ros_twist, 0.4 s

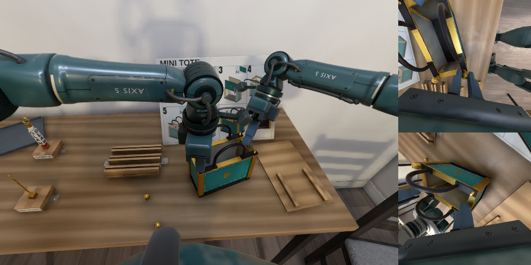R 461 -205 137, -36 38 -85, 59 -61 -52, 0. L 387 -59 156, 0 0 -100, -97 26 0, 15. Base. Head -9 43. Camera 110 -12 523, 72 -11 -69, -15 -99 0

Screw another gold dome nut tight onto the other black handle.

right_twist: {linear: {x: 0.000, y: 0.000, z: 0.000}, angular: {x: 0.00, y: 0.00, z: 0.00}}
right_gripper: {position: 0.000}
left_twist: {linear: {x: 0.001, y: 0.000, z: -0.020}, angular: {x: 0.00, y: 0.00, z: 0.00}}
left_gripper: {position: 0.000}
cmd_vel: {linear: {x: 0.000, y: 0.000}, angular: {z: 0.000}}
head: {pan: 0.00, tilt: 0.00}
